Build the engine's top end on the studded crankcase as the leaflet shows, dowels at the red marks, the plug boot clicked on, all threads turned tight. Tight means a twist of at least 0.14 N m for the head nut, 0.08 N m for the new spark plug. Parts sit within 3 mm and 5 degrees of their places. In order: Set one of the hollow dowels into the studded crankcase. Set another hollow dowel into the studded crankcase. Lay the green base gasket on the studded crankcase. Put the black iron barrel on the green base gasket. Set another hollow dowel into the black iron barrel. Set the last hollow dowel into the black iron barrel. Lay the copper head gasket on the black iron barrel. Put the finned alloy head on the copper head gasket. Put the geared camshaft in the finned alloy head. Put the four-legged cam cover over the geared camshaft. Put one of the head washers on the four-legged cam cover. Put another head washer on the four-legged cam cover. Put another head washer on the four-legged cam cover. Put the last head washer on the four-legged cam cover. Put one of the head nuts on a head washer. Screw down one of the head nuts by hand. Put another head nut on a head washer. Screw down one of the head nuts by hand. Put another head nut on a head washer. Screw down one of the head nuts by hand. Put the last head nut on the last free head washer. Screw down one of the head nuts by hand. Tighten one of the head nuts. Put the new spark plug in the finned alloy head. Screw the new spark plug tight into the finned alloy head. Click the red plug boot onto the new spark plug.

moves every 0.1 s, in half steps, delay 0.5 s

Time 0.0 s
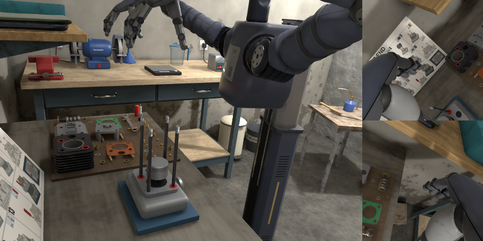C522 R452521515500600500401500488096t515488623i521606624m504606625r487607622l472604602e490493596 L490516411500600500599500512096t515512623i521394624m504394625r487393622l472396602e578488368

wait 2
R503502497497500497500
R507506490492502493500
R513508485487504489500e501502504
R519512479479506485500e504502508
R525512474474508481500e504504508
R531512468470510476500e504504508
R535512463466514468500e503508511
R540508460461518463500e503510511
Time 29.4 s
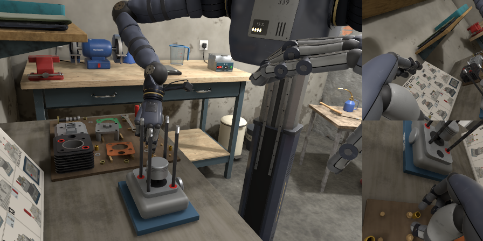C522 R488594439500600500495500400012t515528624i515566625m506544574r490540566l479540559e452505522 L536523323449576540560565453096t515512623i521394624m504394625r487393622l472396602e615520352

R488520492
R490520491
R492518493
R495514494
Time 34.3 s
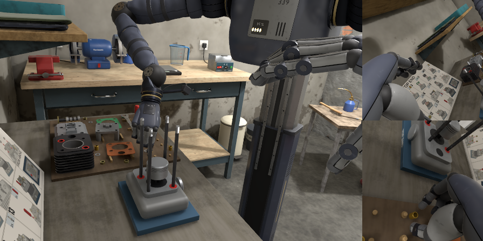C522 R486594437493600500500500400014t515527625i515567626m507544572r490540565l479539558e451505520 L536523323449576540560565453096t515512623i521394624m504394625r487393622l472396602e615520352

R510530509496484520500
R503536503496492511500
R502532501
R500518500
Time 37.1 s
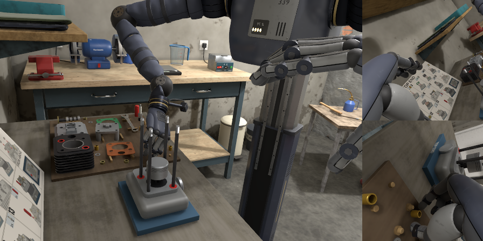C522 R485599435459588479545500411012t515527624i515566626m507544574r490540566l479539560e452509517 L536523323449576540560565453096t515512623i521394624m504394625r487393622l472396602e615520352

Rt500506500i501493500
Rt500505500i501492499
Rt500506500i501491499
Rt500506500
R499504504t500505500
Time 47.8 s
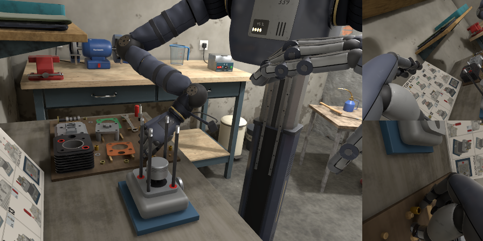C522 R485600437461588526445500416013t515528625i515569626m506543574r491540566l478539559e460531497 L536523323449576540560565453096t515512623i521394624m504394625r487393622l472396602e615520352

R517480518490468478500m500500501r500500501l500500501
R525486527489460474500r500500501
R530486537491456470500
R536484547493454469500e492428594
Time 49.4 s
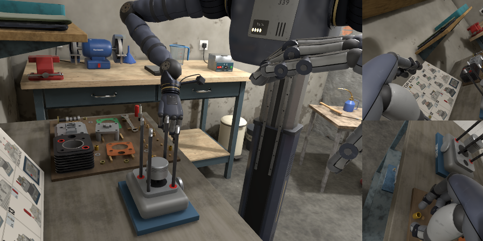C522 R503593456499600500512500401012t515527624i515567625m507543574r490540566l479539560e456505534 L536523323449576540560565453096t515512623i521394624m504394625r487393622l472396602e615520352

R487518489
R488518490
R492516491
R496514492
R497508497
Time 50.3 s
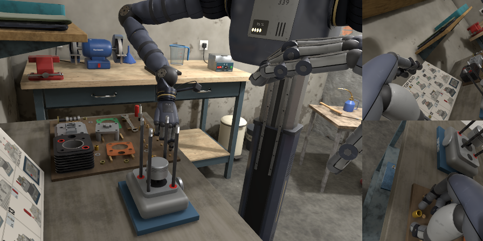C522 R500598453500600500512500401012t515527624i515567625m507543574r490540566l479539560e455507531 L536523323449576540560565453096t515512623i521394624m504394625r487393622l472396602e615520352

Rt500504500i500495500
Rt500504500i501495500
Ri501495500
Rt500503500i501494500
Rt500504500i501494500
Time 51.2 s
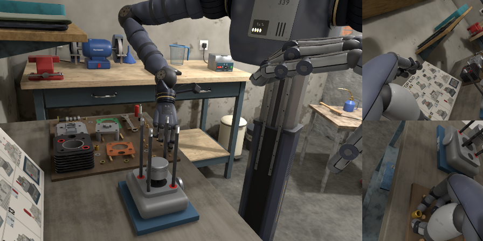C522 R500599453500600500512500401004t515533624i516561626m507543574r490540566l479539560e455508531 L536523323449576540560565453096t515512623i521394624m504394625r487393622l472396602e615520352

Rt502511497l501500497
Rt501505498m500500497r500500497
Rt500505499i500494498m500500497r500500497l501501498
Rt499500501i499500501m500500503r500500503l500500503
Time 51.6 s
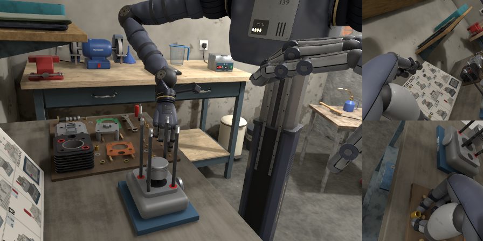C522 R500599453500600500512500401001t515535625i516557627m507543574r490540566l479539560e455508531 L536523323449576540560565453096t515512623i521394624m504394625r487393622l472396602e615520352

hold
Rt500502501
Rt500497500i499505500
Rt500488500i498517501
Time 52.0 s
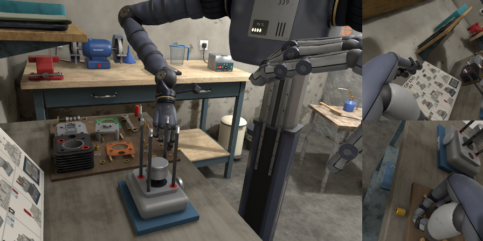C522 R500600453500600500512500401000t516540623i518551624m507543571r490540563l479539557e455508531 L536523323449576540560565453096t515512623i521394624m504394625r487393622l472396602e615520352

Rt500486499i498514500
Rt500491500i499512500
Rt500497500i499508499
hold
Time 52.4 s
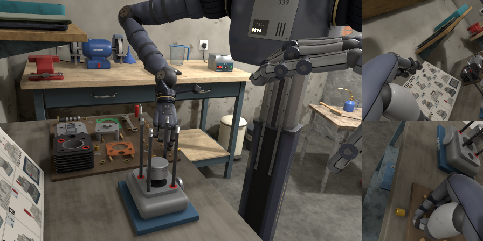C522 R500599453500600500512500401000t515539624i517551625m507543574r490540566l479539560e455508531 L536523323449576540560565453096t515512623i521394624m504394625r487393622l472396602e615520352

Rt500501500
Ri500499501
Ri500497501
hold
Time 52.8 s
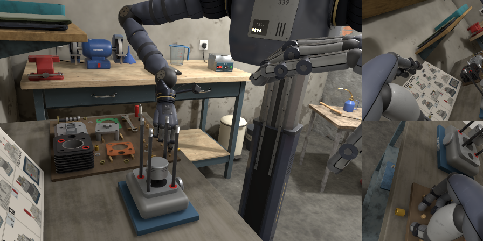C522 R500599453500600500512500401012t515527624i515565625m507543574r490540566l479539560e455508531 L536523323449576540560565453096t515512623i521394624m504394625r487393622l472396602e615520352

Rt501504499i501497499
R499500502t500501500i500498499
R499486502499496502500t500499500
R501468503499492504500t500498501i500500501
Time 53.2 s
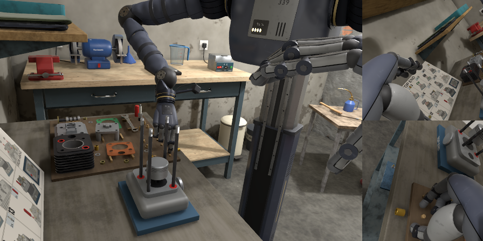C522 R500599453500600500512500401015t515527624i515569625m507543574r490540566l479539560e455508531 L536523323449576540560565453096t515512623i521394624m504394625r487393622l472396602e615520352

R503464505498480514500
R505468510495468522500
R508474515491458529500
R510480522488450532500
R511484524484448533500
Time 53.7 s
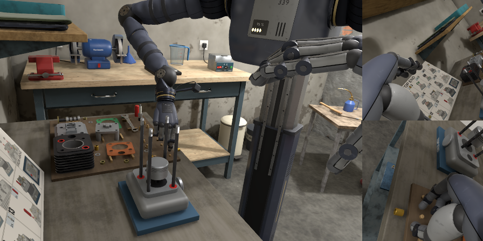C522 R500597453499600500514500401012t515528624i515566625m507543574r490540566l479539560e455507531 L536523323449576540560565453096t515512623i521394624m504394625r487393622l472396602e615520352

R511490524480450529500
R509508519482456524500
R505526512484464518500e503504503
R503536505491480510500
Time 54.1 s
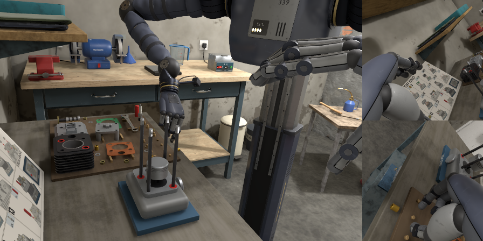C522 R500591455482598492539500408013t515527625i515566626m507543574r490540566l479539560e455502534 L536523323449576540560565453096t515512623i521394624m504394625r487393622l472396602e615520352

R502536501497492503500
R500524500
hold
hold
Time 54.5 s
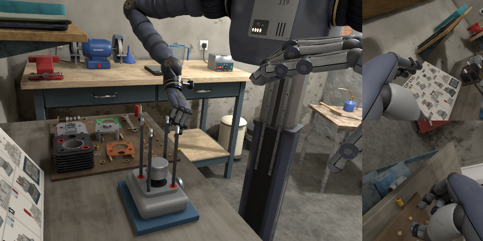C522 R502590459468590470569500427013t515527625i515566626m507543574r490540566l479539560e458500541 L536523323449576540560565453096t515512623i521394624m504394625r487393622l472396602e615520352

hold
R493494515500508500500
R487490529500518500500
R479490546500526500500
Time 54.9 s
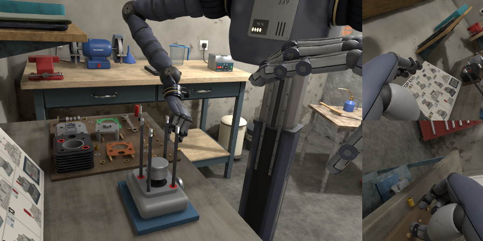C522 R502596459468588466573500432013t515527625i515566626m507543574r490540566l479539560e458503538 L535523323449576540560565453096t515512623i521394624m504394625r487393622l472396602e615520352

R473490559500530500500
R463490566500534500500
R454490567500536500500
R448488565500534500500
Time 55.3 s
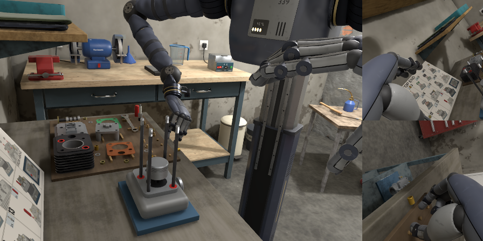C522 R501595461467588467570500429013t515527625i515566626m507543574r490540566l479539560e458503540 L535523323449576540560565453096t515512623i521394624m504394625r487393622l472396602e615520352

R445486560499532502500
R448486553499526502500
R452490548500520500500
R459506537
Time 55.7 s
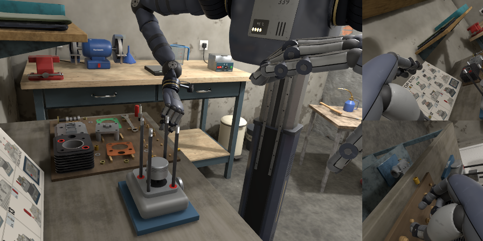C522 R494593475460589476552500414013t515527625i515566626m507543574r490540566l479539560e464495551 L536523323449576540560565453096t515512623i521394624m504394625r487393622l472396602e615520352

R471520526
R485528514
R494528505
R499518502
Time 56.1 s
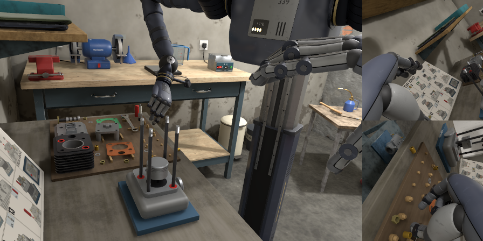C522 R482590487455588485532500405013t515527625i515566626m507543574r490540566l479539560e470484559 L536523323449576540560565453096t515512623i521394624m504394625r487393622l472396602e615520352

R502506501
hold
hold
R490504493
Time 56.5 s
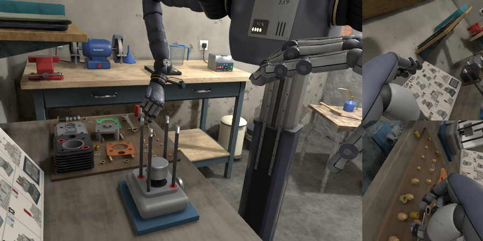C522 R477595492455588486530500404013t515527625i515566626m507543574r490540566l479539560e471483560 L536523323449576540560565453096t515512623i521394624m504394625r487393622l472396602e615520352

R481508486500502500500
R480510483
R482510484
R483512486
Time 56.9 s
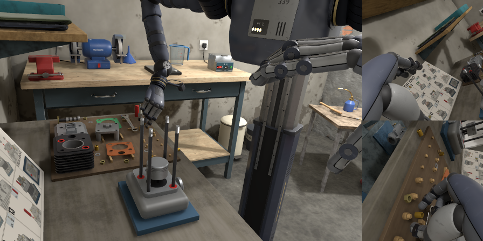C522 R477596493455588486529500404013t515527625i515566626m507543574r490540566l479539560e470485559 L536523323449576540560565453096t515512623i521394624m504394625r487393622l472396602e615520352

R487510488
R494506492
hold
hold
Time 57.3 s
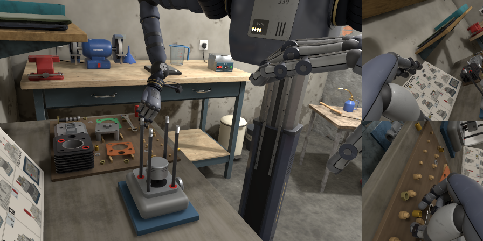C522 R474598490455588487529500404013t515527625i515566626m507543574r490540566l479539560e469486558 L536523323449576540560565453096t515512623i521394624m504394625r487393622l472396602e615520352

Rt500506500i500495500
hold
Rt500506500i500494500
R499502502t500506500i501493500
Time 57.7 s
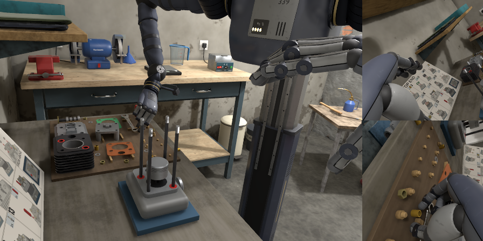C522 R471600488455588487529500404013t515527625i515566626m507543574r490540566l479539560e468488556 L536523323449576540560565453096t515512623i521394624m504394625r487393622l472396602e615520352

Rt500506500i501493500
Rt500501499i501491499
Rt500502499i501491499
Rt500507498i501492498l500500499
Rt501512497i502490496m500500497r500500497l500500497
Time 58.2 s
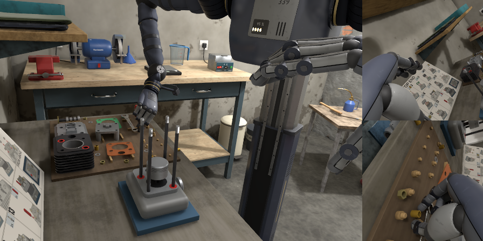C522 R471599487455588486529500404006t515532625i515562626m507543574r490540566l479539560e468489556 L536523323449576540560565453096t515512623i521394624m504394625r487393622l472396602e615520352

Rt501512497i502490496l501500497
Rm500500497r500500497
Rt500509497m500500497r500500497l501501498
R500502500m500500497l501500498
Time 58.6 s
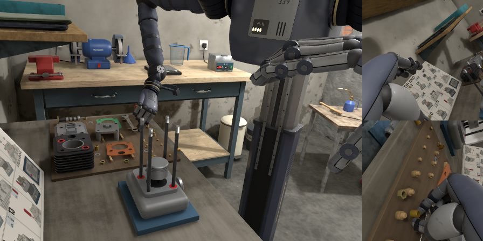C522 R471599487455588486529500404000t515535624i516555626m507543574r490540566l479539560e468489556 L536523323449576540560565453096t515512623i521394624m504394625r487393622l472396602e615520352

Rm500500497r500500497l500500498
Rm500500497r500500497l500500498
Rt500508497i501494497
Rt500503499i500499499m500500501r500500501l501500500
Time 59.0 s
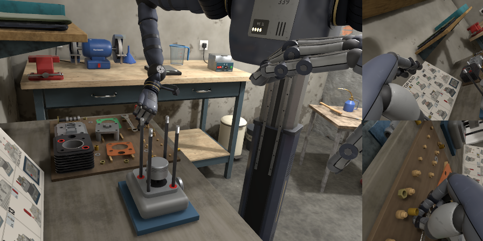C522 R471600488455588487529500404000t516540624i517550625m507543571r490540563l479539557e468489556 L536523323449576540560565453096t515512623i521394624m504394625r487393622l472396602e615520352

Rt500494500i499508500m500500505l500500502
Rt499488501i498515501m500500503r500501505l500499506
Rt499488501i498515501m500500502
Rt500489501i499513501m500500502r500500504
Rt500493500i499509500
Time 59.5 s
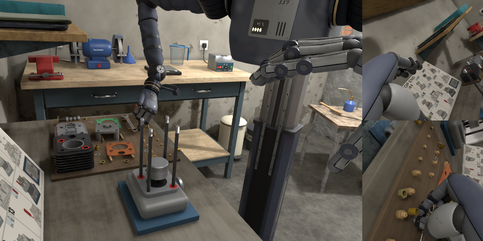C522 R471600488455588487529500404000t516540624i517550625m507543566r490540559l479540554e468489556 L536523323449576540560565453096t515512623i521394624m504394625r487393622l472396602e615520352

Ri499506500m500500502r500500502
Rt501497500m499500502
Rt501501500i500503500
Rt501507499i501496499r500500499l500500499
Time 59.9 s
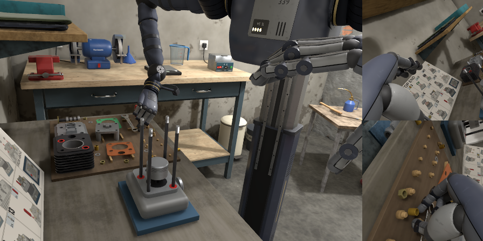C522 R471600488455588487529500404007t515531624i515562625m507543570r490541563l479539558e468489556 L536523323449576540560565453096t515512623i521394624m504394625r487393622l472396602e615520352

Rm500500497r500500497l500500497
Rl501500497
R500498500i500498500m500500497r500500497
R501484498m500500497r500500497l500501498
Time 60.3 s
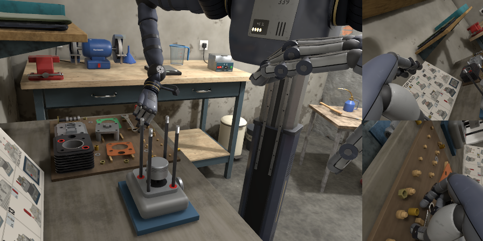C522 R471600488455588487529500404017t514525624i515571625m506543573r490540566l479539560e468489556 L536523323449576540560565453096t515512623i521394624m504394625r487393622l472396602e615520352

R499468491500504500500i500499500
R499458477500510500500t500502500i500498500m500500498r499501498l500501498
R498458460500516500500t500496501i500503501m500500506r500500505l500499504
R500474448500516500500t501500500i500499500m500500505r500500504l500499504
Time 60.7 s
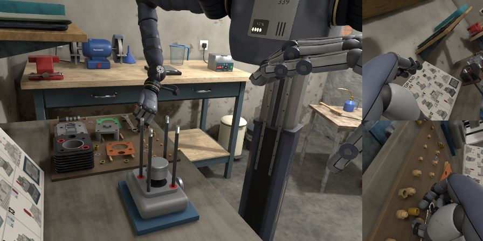C522 R471600488455588487529500404009t515532623i516567624m506543571r490540563l479539557e468489556 L536523323449576540560565453096t515512623i521394624m504394625r487393622l472396602e615520352

R503492438500514500500t500495501i499500501m500501505r500500505l500499504
R504504434500512500500t500499500i500499500r500500501
R501504456t500504499i500495499m500500499r500500499l501501499
R500502485t500498500i500499500m500500501r500500501l501500500
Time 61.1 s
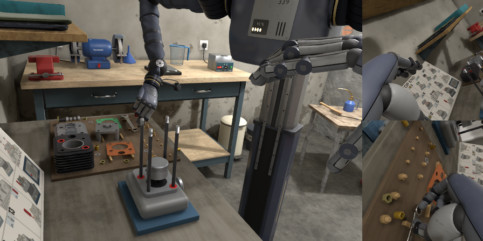C522 R471593484455588489524500403007t515533623i516566624m506543568r490541561l479540555e469485558 L536523323449576540560565453096t515512623i521394624m504394625r487393622l472396602e615520352

Rr500500501
Rm500500501l500500501
R500500500t500498501
hold
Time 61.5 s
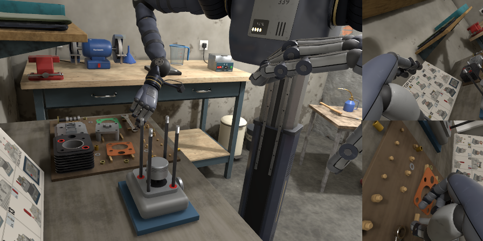C522 R471591473454588493515500401011t515529624i515567625m506544574r490540566l478539559e465492553 L536523323449576540560565453096t515512623i521394624m504394625r487393622l472396602e615520352

hold
hold
hold
R501502484
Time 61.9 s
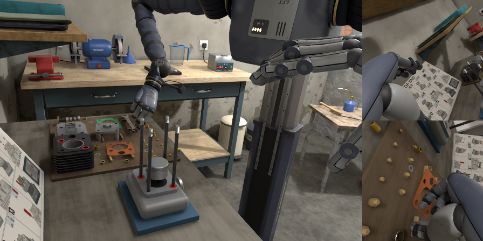C522 R471591471454588493514500401012t515528624i515566625m506543574r490540566l479539560e464493552 L536523323449576540560565453096t515512623i521394624m504394625r487393622l472396602e615520352

R504504461500502500500
R508506433500508500500
R517506413500512500500
R532500405500520500500
R548496408500528500500
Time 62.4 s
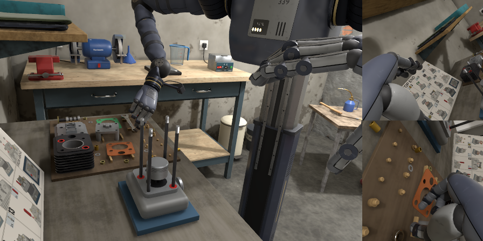C522 R471591471454588493514500401012t515527625i515566625m506543574r490540566l479539560e464493551 L536523323449576540560565453096t515512623i521394624m504394625r487393622l472396602e615520352

R562490421500532500500e490588384
R570490438499532502500e507588383
R566500458501526503500e519578405
R553512477502518501500e525562434
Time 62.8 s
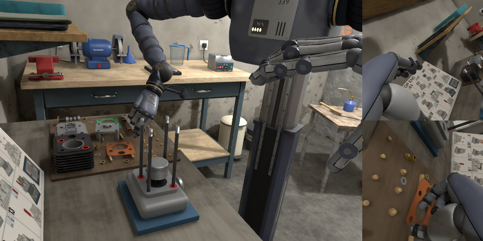C522 R473593458454588496509500400012t515527625i515566625m506543574r490540566l479539560e459503541 L536523323449576540560564453096t515512623i521394624m504394625r487393622l472396602e615520352

R532522491500510500500e520540464
R511528497
R502520501
R500508500500500500500
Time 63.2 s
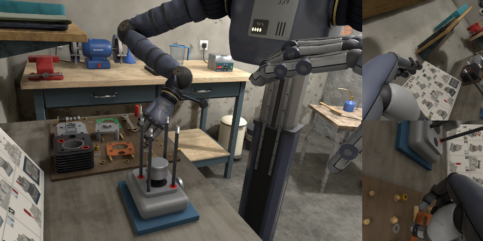C522 R485591441454588506486500401012t515527625i515566625m506543574r490540566l479539560e457522518 L536523323449576540560564453096t515512623i521394624m504394625r487393622l472396602e615520352

hold
hold
R490502499
R478506495
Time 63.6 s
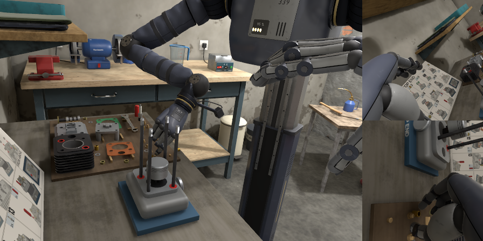C522 R493595437454588511478500403012t515527625i515566625m506543574r490540566l479539560e461532508 L536523323449576540560565453096t515512623i521394624m504394625r487393622l472396602e615520352

R475510494
R475512494
R478512495
R482510497
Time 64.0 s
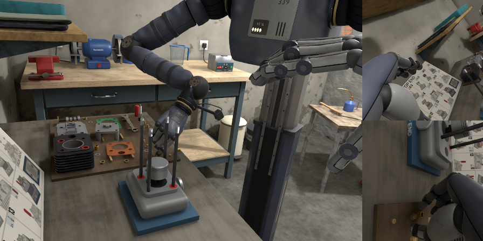C522 R493596437454588511477500403012t515527625i515566625m506543574r490540566l479539560e461532508 L536523323449576540560565453096t515512623i521394624m504394625r487393622l472396602e615520352

hold
R498502499
hold
Rt500506500i500496500
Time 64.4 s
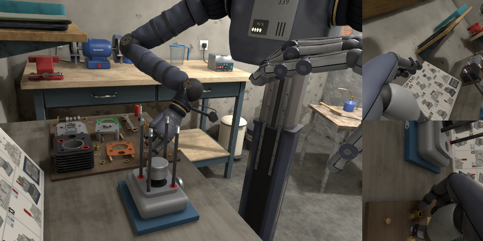C522 R489598436454588511477500403012t515527625i515566625m506543574r490540566l479539560e460531510 L536523323449576540560565453096t515512623i521394624m504394625r487393622l472396602e615520352

hold
Rt500506500i500495500
Rt500506500i500495500
Ri501494500
Rt501505500i501494500
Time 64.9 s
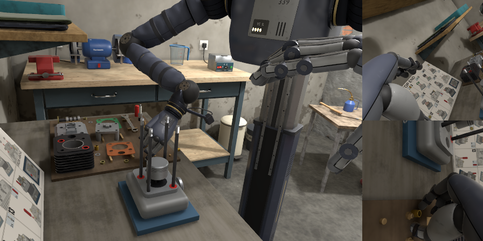C522 R486599436454588511477500403012t515527625i515566625m506543574r490540566l479539560e460530510 L536523323449576540560565453096t515512623i521394624m504394625r487393622l472396602e615520352

Rt500505500i501493500
Rt500506500i501492500
Ri501491499
Rt500506498i501491497r500500499
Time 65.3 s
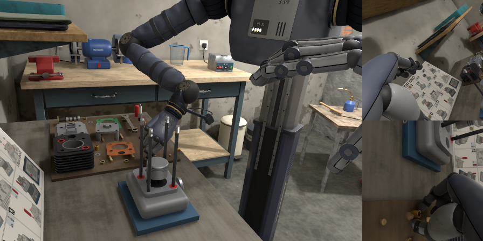C522 R486599435454588511478500403004t515534625i515562626m506543574r490540566l479539560e460530510 L536523323449576540560565453096t515512623i521394624m504394625r487393622l472396602e615520352

Rt501510497i502488496m500500497r500500497l500500498
Rt501511496i502490496
Rt502513496i502489496m500500497r500500497l501500497
Rt501503500i500500501m500500497r500500497
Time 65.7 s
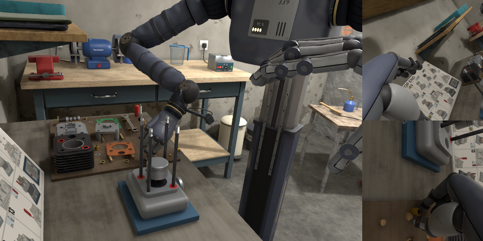C522 R486599435454588510478500403000t515540625i516558627m506543574r490540566l479539560e460530510 L536523323449576540560565453096t515512623i521394624m504394625r487393622l472396602e615520352

Rt501502499l500501498
Rm500500501r500500501l500500501
Rt502508497i501494498
Rt501507498i500496499m500500502
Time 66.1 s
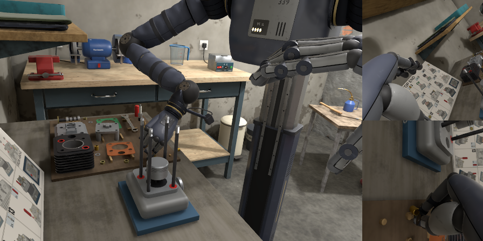C522 R486600436454588511478500403000t514541625i517551625m506543572r490540564l479539558e460530510 L536523323449576540560565453096t515512623i521394624m504394625r487393622l472396602e615520352

Rt501498499i500503500m500500502r500500502l500500501
Rt501490500i499512501m500500503l500500502
Rt501487500i499513500r500500502
Rt500490500i498518499
